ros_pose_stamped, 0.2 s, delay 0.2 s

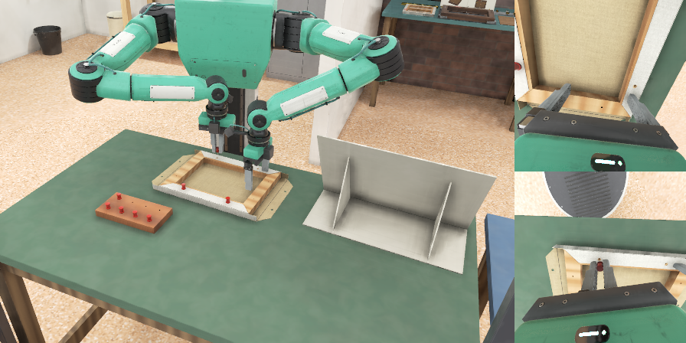R 352 19 59, 0 0 -100, 5 100 0, 12. L 462 166 35, 1 0 -100, -95 30 -1, 110. Base. Camera 1605 290 784, -84 -9 -54, -13 99 3
right_pose: {position: {x: 0.3522, y: 0.0188, z: 0.0587}, orientation: {x: -0.023, y: -1.000, z: -0.001, w: 0.002}}
right_gripper: {position: 0.0120}
left_pose: {position: {x: 0.4622, y: 0.1662, z: 0.0348}, orientation: {x: -0.592, y: 0.806, z: -0.002, w: 0.005}}
left_gripper: {position: 0.1099}
base: {forward: 0.0000, left: 0.0000, turn_left: 0.000}

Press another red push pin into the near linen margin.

right_pose: {position: {x: 0.3520, y: 0.0170, z: 0.0480}, orientation: {x: -0.023, y: -1.000, z: -0.001, w: 0.003}}
right_gripper: {position: 0.0000}
left_pose: {position: {x: 0.4617, y: 0.1669, z: 0.0313}, orientation: {x: -0.592, y: 0.806, z: -0.006, w: 0.010}}
left_gripper: {position: 0.1100}
